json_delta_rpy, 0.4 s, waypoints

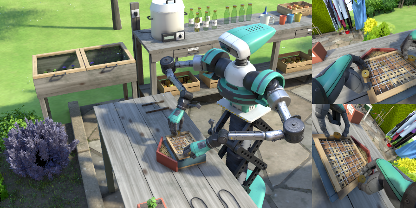R 427 -90 98, 1 0 -100, 97 23 1, 23, tips 15 25 125, 24 62 126, 7 64 126, -10 40 66, -22 39 59. L 481 106 97, -7 -50 -86, -95 29 -9, 52, tips 16 -14 124, 24 -80 126, 7 -80 125, -10 -40 66, -21 -39 59. Base. Camera 1414 1174 1263, -48 -71 -52, -82 57 -4

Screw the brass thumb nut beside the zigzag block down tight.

{"right": {"position": {"x": -0.2, "y": 0.0, "z": -0.7}, "rotation": {"roll": 0.1, "pitch": 0.1, "yaw": -18.6}, "grip": 0.04, "thumb": {"thumb_x": 2.0, "thumb_y": 18.0, "thumb_z": -4.4}, "index": {"index_x": -1.7, "index_y": -6.5, "index_z": -3.4}, "middle": {"middle_x": -0.7, "middle_y": -9.8, "middle_z": -4.3}, "ring": {"ring_x": 0.0, "ring_y": 0.0, "ring_z": -3.0}, "little": {"little_x": 1.0, "little_y": 0.0, "little_z": -3.0}}, "left": {"position": {"x": -0.1, "y": 0.5, "z": -7.6}, "rotation": {"roll": 0.2, "pitch": -0.4, "yaw": 0.0}, "grip": 0.56, "thumb": {"thumb_x": -8.2, "thumb_y": 2.1, "thumb_z": -0.9}, "index": {"index_x": 0.0, "index_y": -0.2, "index_z": 0.0}, "middle": {"middle_x": 0.0, "middle_y": -0.1, "middle_z": 0.0}, "ring": {"ring_x": 0.0, "ring_y": 0.1, "ring_z": -0.1}, "little": {"little_x": -0.5, "little_y": 0.0, "little_z": -0.6}}, "base": {"forward": 0.0, "left": 0.1, "turn_left": 0.0}}
